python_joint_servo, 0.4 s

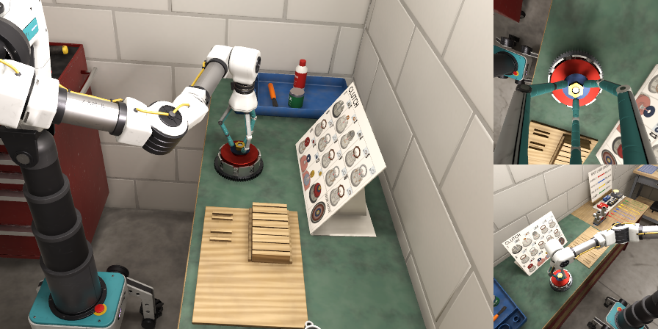R joints 63 -12 -78 67 59 -95 82, 542 228 88, 0 0 -100, 99 -13 0, 39, tips 0 -26 199, 22 13 200, -23 13 199. Torso joints 500. Base. Camera 531 -932 977, 2 77 -64, 100 2 7
arm.servo_j([1.106, -0.210, -1.357, 1.170, 1.024, -1.656, 1.438])
arm.gripper.move(0.039)
arm.move_thumb(0.000, -0.026, 0.199)
arm.move_index(0.022, 0.013, 0.200)
arm.move_middle(-0.023, 0.013, 0.199)
torso.move(0.500)
base.move(0.000, 0.000, 0.000)

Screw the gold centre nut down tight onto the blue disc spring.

arm.servo_j([1.188, -0.189, -1.470, 1.181, 1.154, -1.580, 0.521])
